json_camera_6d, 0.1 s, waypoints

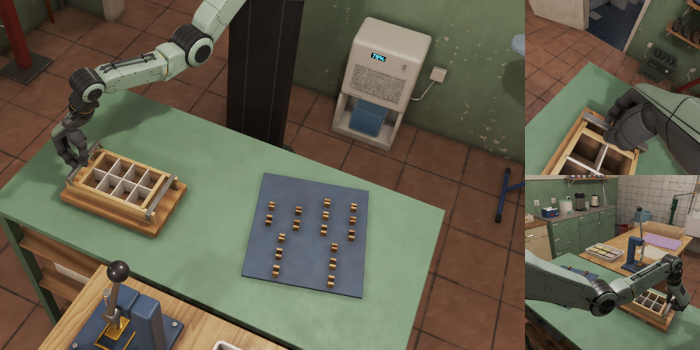R -519 -40 1573, 19 82 53, -89 -8 45, 10, tips 20 42 149, 30 70 149, 8 71 149, -14 52 67. Base. Camera 1333, 7 -63 -77
{"arm": {"position": [-0.519, -0.040, 1.573], "rotation": [-0.419, 0.560, -0.715, -0.887, -0.084, 0.454], "gripper": 0.010, "thumb": [0.020, 0.042, 0.149], "index": [0.030, 0.070, 0.149], "middle": [0.008, 0.071, 0.149], "ring": [-0.014, 0.052, 0.067]}, "base": [0.000, 0.000, 0.000]}

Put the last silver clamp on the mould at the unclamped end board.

{"arm": {"position": [-0.520, -0.037, 1.577], "rotation": [-0.419, 0.561, -0.714, -0.887, -0.087, 0.453], "gripper": 0.000, "thumb": [0.021, 0.051, 0.146], "index": [0.030, 0.065, 0.148], "middle": [0.007, 0.066, 0.148], "ring": [-0.013, 0.052, 0.067]}, "base": [0.001, 0.000, 0.000]}
